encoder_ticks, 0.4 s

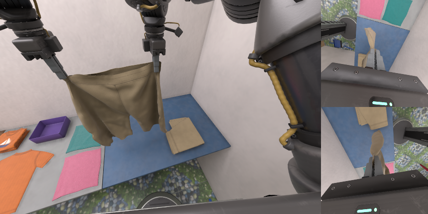R joints 135 -13 -133 58 -70 65 -127, 576 -19 618, 0 0 -100, -98 -21 0, 3. L joints 150 26 -138 93 -76 50 62, 504 318 643, 0 0 -100, 98 21 0, 3. Torso joints 939. Base. Camera 131 -6 836, 70 -5 -72, -7 -100 0
3583,1896,530,2704,1252,2783,600,3,3754,2349,476,3105,1182,2619,2750,3,939,0,0,2048

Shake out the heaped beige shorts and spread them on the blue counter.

3584,1898,531,2706,1251,2782,600,0,3753,2348,475,3103,1181,2619,2750,1,939,0,0,2048
